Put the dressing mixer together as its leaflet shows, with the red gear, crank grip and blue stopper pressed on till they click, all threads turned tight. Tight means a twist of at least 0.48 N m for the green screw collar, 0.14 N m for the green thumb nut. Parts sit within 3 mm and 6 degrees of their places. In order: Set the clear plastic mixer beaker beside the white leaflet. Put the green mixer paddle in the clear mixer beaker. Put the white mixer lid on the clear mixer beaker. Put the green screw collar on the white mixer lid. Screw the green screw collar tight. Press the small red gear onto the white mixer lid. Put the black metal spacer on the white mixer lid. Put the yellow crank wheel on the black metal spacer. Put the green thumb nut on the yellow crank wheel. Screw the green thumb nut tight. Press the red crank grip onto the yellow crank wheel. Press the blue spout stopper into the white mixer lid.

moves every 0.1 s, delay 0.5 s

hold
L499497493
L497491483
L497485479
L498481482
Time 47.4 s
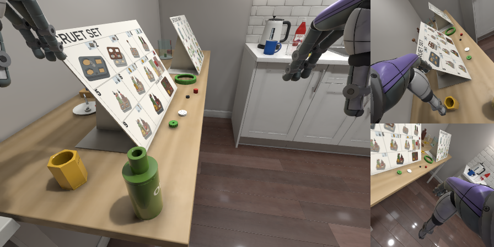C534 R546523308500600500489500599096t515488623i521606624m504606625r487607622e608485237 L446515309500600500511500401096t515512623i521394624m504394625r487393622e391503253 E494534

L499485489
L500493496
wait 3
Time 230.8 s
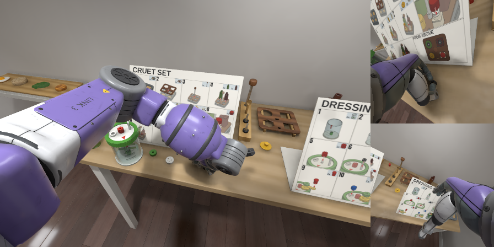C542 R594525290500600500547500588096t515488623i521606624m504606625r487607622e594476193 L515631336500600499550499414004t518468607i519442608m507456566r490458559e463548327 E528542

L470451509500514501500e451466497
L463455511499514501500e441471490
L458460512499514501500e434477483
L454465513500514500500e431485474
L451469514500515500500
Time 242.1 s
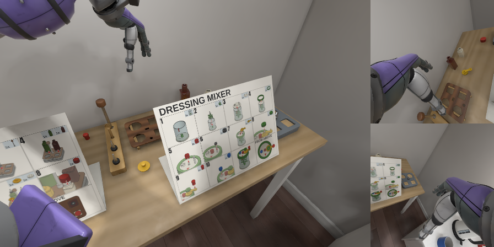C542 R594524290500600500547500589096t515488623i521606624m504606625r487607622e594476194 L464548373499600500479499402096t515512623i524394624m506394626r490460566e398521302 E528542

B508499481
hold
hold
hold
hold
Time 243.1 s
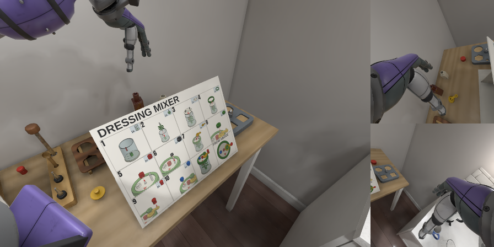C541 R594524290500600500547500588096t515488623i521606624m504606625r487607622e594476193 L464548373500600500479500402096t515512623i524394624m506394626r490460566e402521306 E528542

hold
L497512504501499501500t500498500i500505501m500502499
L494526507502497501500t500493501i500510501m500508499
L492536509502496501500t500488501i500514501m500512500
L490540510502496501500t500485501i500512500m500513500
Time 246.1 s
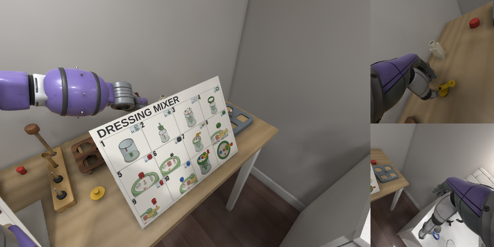C542 R594524290500600500547500588096t515488623i521606624m504606625r487607622e594476193 L454616384494600506492506400028t515475625i524432626m506432625r490460566e404536309 E528542

hold
hold
Lt500496500i500503500m500503500
Lt500494500i500506500m500505500
Lt500494500m500505500
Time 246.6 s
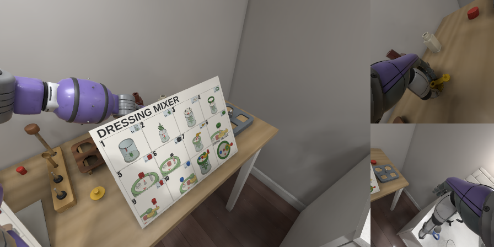C542 R594525290500600500547500588096t515488623i521606624m504606625r487607622e594476193 L453625384494600506492506400028t515475625i524432626m506432625r490460566e408539312 E528542

Lt500494500i500506500m500505500
Lt500495500i500506500m500505500
Lt500495500i500506500m500505500
Lt500494500i500507500m500501500
Lt500494499i499503499m500502499
Lt501487495i498506497m500506497r500500498
Lt502480492i497509495m500510495r500500497
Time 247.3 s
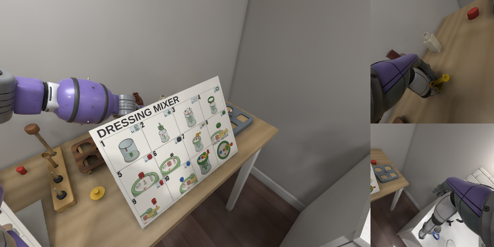C542 R594524290500600500547500588096t515488623i521606624m504606625r487607622e594476193 L454625384494600506492506401016t515469625i524438626m506437625r490460566e408539312 E528542

Lt502479492i498511496m500511495
Lr500500497
Lr500500497
Li498510496
Lr500500497
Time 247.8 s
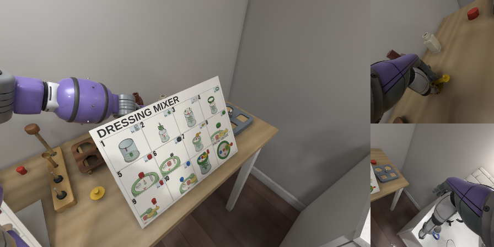C542 R594525290500600500547500588096t515488623i521606624m504606625r487607622e594476193 L454625384494600506492506400011t515466625i524442626m506439626r490460566e408539312 E528542

L500498500
L500489499
L501478498t503480493r500499497
L502471498
L502467498
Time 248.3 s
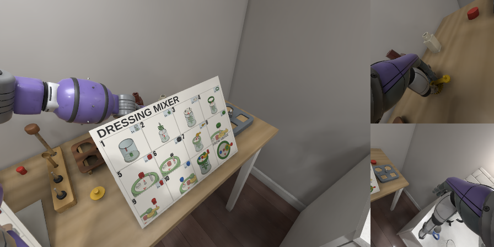C542 R594524290500600500547500588096t515488623i521606624m504606625r487607622e594476193 L454625384494600506492506401009t515465624i524443626m507440625r490460561e408539312 E528542

L504458497r500499499
L505450495
L506443494
L508439493500500500500
L511437494500502500500e496485496
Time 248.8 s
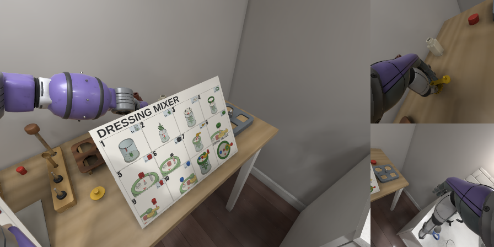C542 R594524290500600500547500588096t515488623i521606624m504606625r487607622e594476193 L454617384494600507492506401009t514466624i524443625m507440625r490459557e405537310 E528542

L513438495500504500500
L516439495500505500500t504480492r500499499
L519439494499507500500
L525444492499508501500
L532447488500508501500
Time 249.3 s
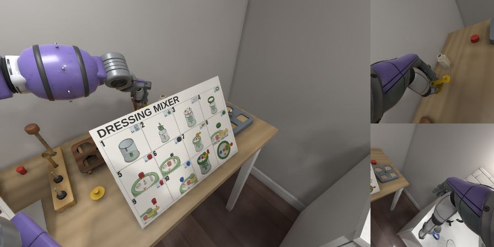C542 R594524290500600500547500588096t515488623i521606624m504606625r487607622e594476193 L457590381495600507492507401009t515466625i524443625m507440625r490458556e400531305 E528542

L541460482500508500500e519478512
L548473476500509500500
L552485471500509500500
L554496468499508500500
L554500468499507500500e530486515
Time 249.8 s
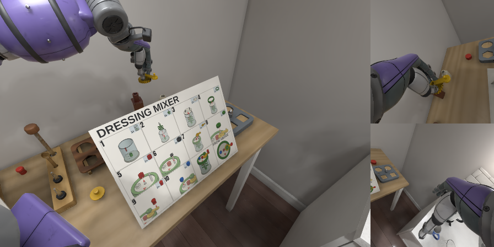C542 R594524289500600500547500588096t515488623i521606624m504606625r487607622e594476193 L466558377495600508481507402009t515465624i524443625m507440625r490457555e402523307 E528542

L554501469500507500500e533484514
L555501467500508500500e536484513
L553501468500507499500e538488512
L549501471500507499500e537488509
L542502475500506500500
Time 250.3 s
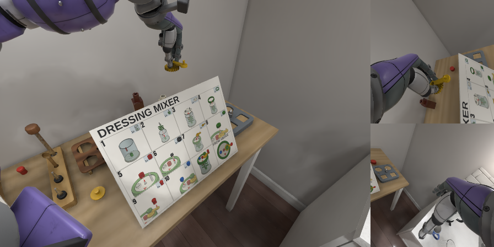C542 R594525290500600500547500588096t515488623i521606624m504606625r487607622e594476193 L492546365496600508466506406009t516465624i524443625m507440625r490457555e415514315 E528542

L531501482500504500500
L519500488500503499500
L509500494
hold
hold
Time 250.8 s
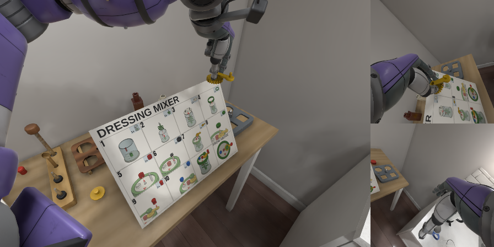C542 R594524290500600500547500588096t515488623i521606624m504606625r487607622e594476193 L520546348497600509454507411009t516465624i524443625m507440625r490457555e434507321 E528542

hold
B500500502
B499500508
B499501517
B499502527
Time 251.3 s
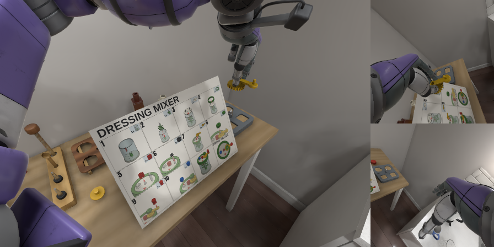C542 R594524290500600500547500588096t515488623i521606624m504606625r487607622e594476193 L530546342498600509450507414009t516465624i524443625m507440625r490457555e443505323 E528542

B498502537
B497502545
B497502552
B497503559
B496503565
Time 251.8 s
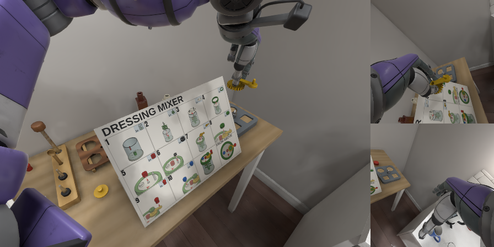C542 R594524290500600500547500588096t515488623i521606624m504606625r487607622e594476192 L529546342498600509450507414009t516465624i524443625m507440625r490457555e443505323 E528542

B496503572
B496503575
B495504578
B495504582
B495504583
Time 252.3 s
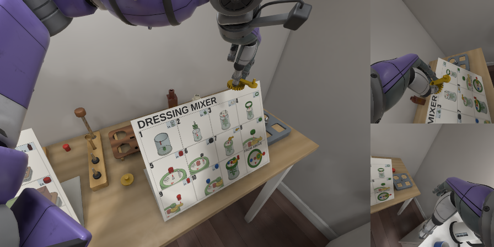C542 R594524290500600500547500588096t515488623i521606624m504606625r487607622e593476191 L529546342498600509450507414009t516465624i524443625m507440625r490457555e445505324 E528542

B495504584
B495504583
B496503580
B496503576
B496503574
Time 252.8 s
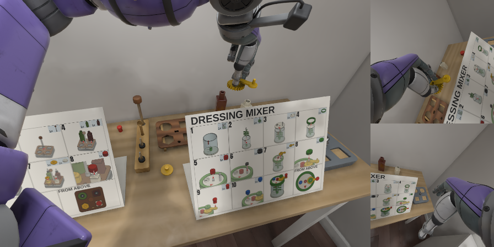C542 R594524290500600500547500588096t515488623i521606624m504606625r487607622e593476190 L530546342498600509450507414009t516465624i524443625m507440625r490457555e446505324 E528542

B496503568
B496503561
B497503555
B497502547
B498502538
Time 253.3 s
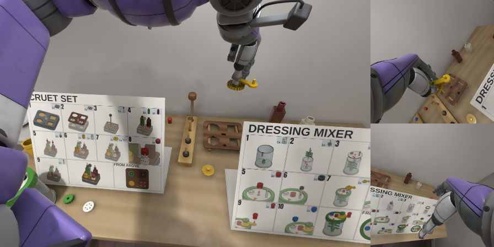C542 R594524290500600500547500588096t515488623i521606624m504606625r487607622e593476190 L529546342498600509450507414009t516465624i524443625m507440625r490457555e445505324 E528542

L501500500500500501500 B498502530
L500500500 B499501521
B499500512
B500500506
B501501508
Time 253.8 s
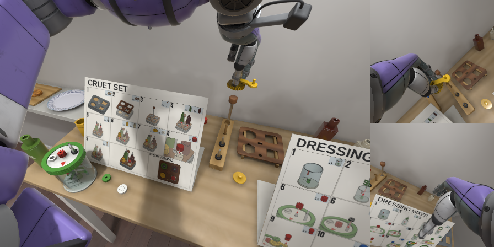C542 R594524290500600500547500588096t515488623i521606624m504606625r487607622e594476192 L530546342498600509450507414009t516465624i524443625m507440625r490457555e444505323 E528542

B501501516
B501502526
B502502536
B502503545
B502503553
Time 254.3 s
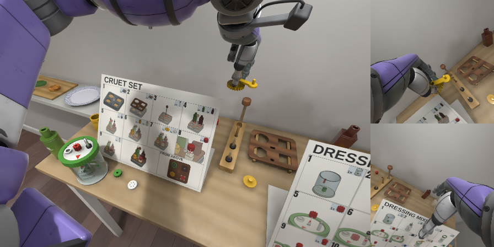C542 R594524290500600500547500588096t515488623i521606624m504606625r487607622e594476193 L529546342498600509450507414009t516465624i524443625m507440625r490457555e443505323 E528542

B503504560
B503504566
B503504572
B503505577
B504505579
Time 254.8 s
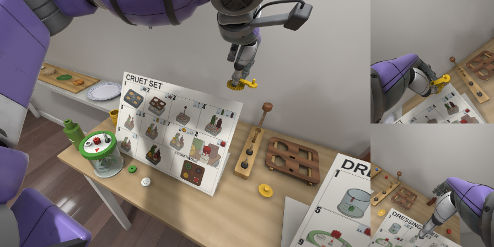C542 R594524290500600500547500588096t515488623i521606624m504606625r487607622e593476191 L529546342498600509450507414009t516465624i524443625m507440625r490457555e445505324 E528542

B504505582
B504505583
B503505581
B503505581
B503505580
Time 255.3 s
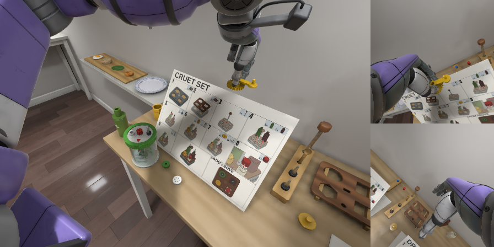C542 R594524290500600500547500588096t515488623i521606624m504606625r487607622e593476190 L529546342498600509450507414009t516465624i524443625m507440625r490457555e446505324 E528542

B504505576
B504505571
B503504566
B502504558
B502503552
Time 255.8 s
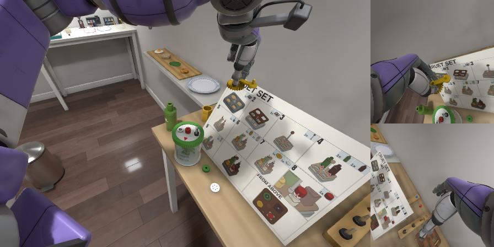C542 R594524290500600500547500588096t515488623i521606624m504606625r487607622e593476190 L529546342498600509450507414009t516465624i524443625m507440625r490457555e446505324 E528542

B502503543
B502502535
B501502525
B501501516
hold
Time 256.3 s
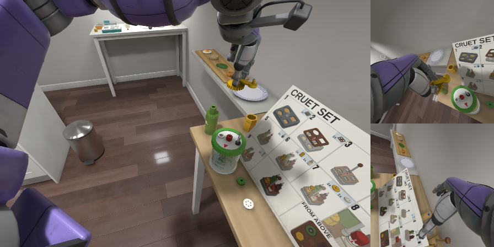C542 R594524290500600500547500588096t515488623i521606624m504606625r487607622e593476191 L529546342498600509450507414009t516465624i524443625m507440625r490457555e445505323 E528542

hold
hold
B500500501 E492501
E468503
E435506
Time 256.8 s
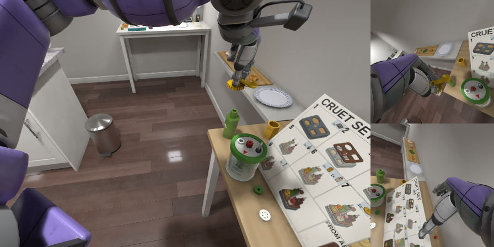C542 R594524290500600500547500588096t515488623i521606624m504606625r487607622e594476193 L529546342498600509450507414009t516465624i524443625m507440625r490457555e443505323 E528542

E404510
E385512
E384512
E402510
E436506
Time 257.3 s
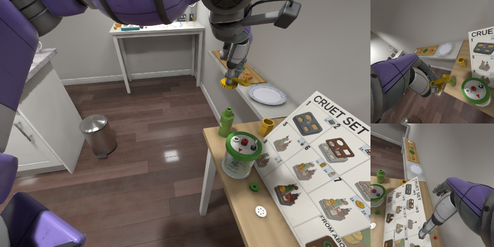C542 R590524296500600500541500591096t515488623i521606624m504606625r487607622e596476199 L522546344497600509456507410009t516465624i524443625m507440625r490457555e437505319 E524542

hold
hold
hold
hold
hold
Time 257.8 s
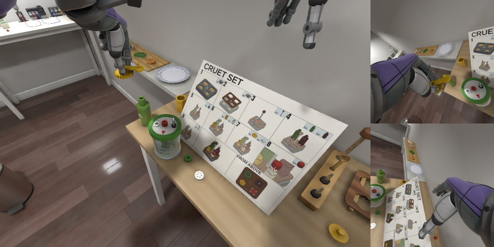C545 R541523334500600500486500599096t515488623i521606624m504606625r487607622e597475256 L458545339493600506510507401009t516465624i524443625m507440625r490457555e399504273 E492546

hold
L511505503t503481494i498509497m499511495
L524512506
L537520509500501500500
L543526510
L542536510500501500500e530509529
L537543509500501500500e528514526
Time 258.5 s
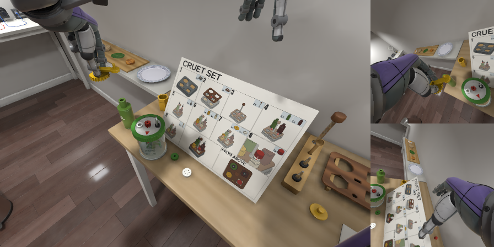C546 R533523337500600500479500598096t515488623i521606624m504606625r487607622e595475263 L450545336492600505517507402009t516465624i524443625m507440625r490457555e396503265 E488546

L527547506500502499500e521521521
L517547504e513524515
L508540502e507521510
L503528500e503515505
L501515499
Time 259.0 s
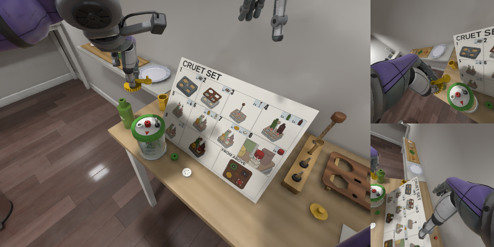C546 R533523337500600500479500598096t515488623i521606624m504606625r487607622e595475263 L468557341492600505516506402009t516465625i525442626m506441625r490457555e408506278 E488546

hold
L500501500
hold
hold
L500501500500499500500
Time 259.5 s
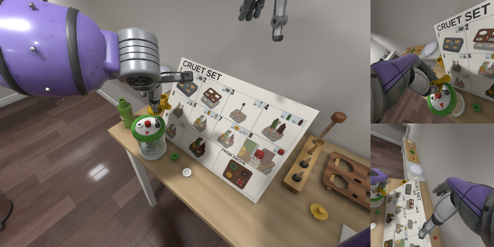C546 R533523337500600500479500598096t515488623i521606624m504606625r487607622e595475263 L476579343493600505515506401009t516465625i525442626m506441625r490457555e415516286 E488546

L500501500500498500500
L500502499500496500500
L499503499499496500500
L499503500499496500500t501481492
L500502500
L500503500500499500500
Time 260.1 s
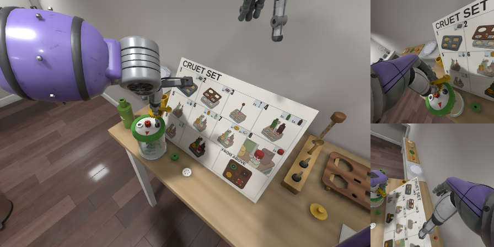C546 R533523337500600500479500598096t515488623i521606624m504606625r487607622e595475263 L476580343493600505515506401009t516465625i525442626m506441625r490457555e415517286 E488546

L500504500
L500505500
L500505500
L500505500
L500505500
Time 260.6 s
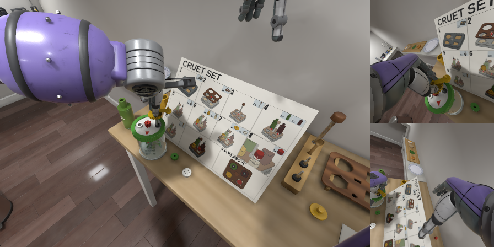C546 R533523337500600500479500598096t515488623i521606624m504606625r487607622e595475263 L476581343493600504521505402009t516465624i525442626m506441625r490457555e417518287 E488546

L500506500
L500506500
L500505500
L500505500
L500505500
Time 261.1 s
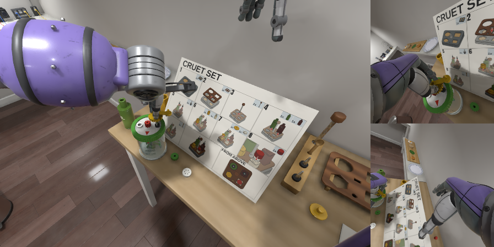C546 R533523337500600500479500598096t515488623i521606624m504606625r487607622e595475263 L476584342493600504522505402009t515465624i525443626m506441625r490457555e417520287 E488546

L500505500
L500506500
L500506500
L500505500
L500505500
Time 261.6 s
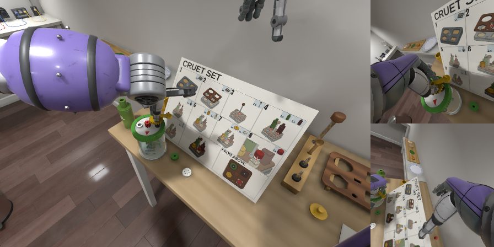C546 R533523337500600500479500598096t515488623i521606624m504606625r487607622e595475263 L476587343493600504522505402009t515465624i525443626m506441625r490457555e417521288 E488546

L500505500
L500505500e501499501
hold
Lt503481493
L500500500
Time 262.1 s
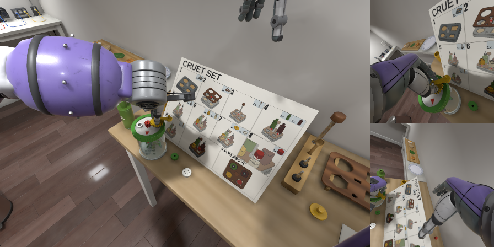C546 R533523337500600500479500598096t515488623i521606624m504606625r487607622e595475263 L476590343493600503522505402009t515465624i525443626m506441625r490457555e417523288 E488546

hold
hold
hold
hold
Lt503481494i497510496m499510496
